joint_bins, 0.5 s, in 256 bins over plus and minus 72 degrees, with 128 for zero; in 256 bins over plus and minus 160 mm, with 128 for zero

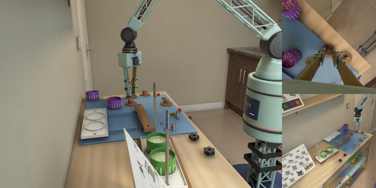R joints 18 45 100 0 35 38, 790 -243 49, 0 0 -100, -83 -56 0, 28. Torso joints 155. Camera 957 1107 486, -16 -93 -32, -98 17 -3

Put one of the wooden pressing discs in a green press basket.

126 124 128 128 132 130 28 128
